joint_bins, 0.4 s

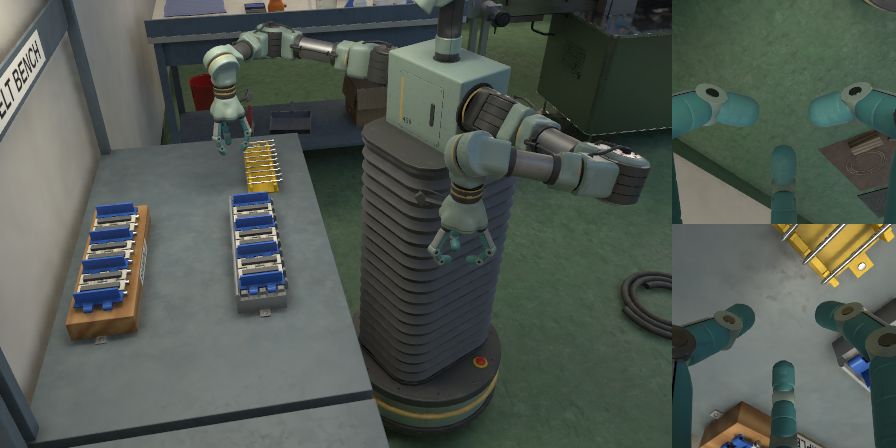R joints 99 61 -92 101 -123 116 100, 476 -371 149, 0 0 -100, 17 99 0, 49, tips 0 -31 150, 29 16 152, -29 16 152. L joints 123 79 -108 119 -121 124 -129, 360 418 193, 0 1 -100, -58 -81 -1, 36, tips 0 26 132, 23 -13 132, -22 -13 132. Torso joints 368. Base. Camera 1084 1046 942, -46 -67 -58, -82 57 -1

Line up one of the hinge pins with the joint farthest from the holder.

128 128 128 127 128 128 127 59 128 131 126 124 125 127 132 126 127 128 127 128 128 128 128 129 64 128 128 128 128 128 128 128 128 128 128 120 216 99
